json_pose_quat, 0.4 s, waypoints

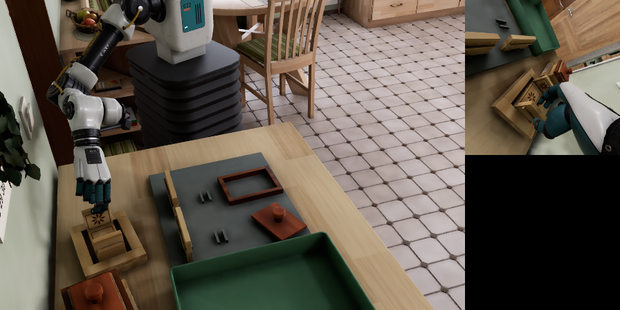R 489 -573 939, -2 -33 -94, 100 -8 1, 31, tips 16 27 123, 23 73 125, 5 72 124, -10 40 66, -21 39 59. Base. Camera 1446 -819 1679, -68 47 -56, 59 80 -5
{"arm": {"position": [0.489, -0.573, 0.939], "rotation": [0.118, 0.725, 0.667, -0.122], "gripper": 0.031, "thumb": [0.016, 0.027, 0.123], "index": [0.023, 0.073, 0.125], "middle": [0.005, 0.072, 0.124], "ring": [-0.010, 0.040, 0.066], "little": [-0.021, 0.039, 0.059]}, "base": [0.000, 0.000, 0.000]}

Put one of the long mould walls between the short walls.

{"arm": {"position": [0.498, -0.544, 0.954], "rotation": [0.037, 0.609, 0.789, -0.071], "gripper": 0.034, "thumb": [0.015, 0.022, 0.124], "index": [0.024, 0.072, 0.125], "middle": [0.006, 0.072, 0.125], "little": [-0.021, 0.039, 0.060]}}
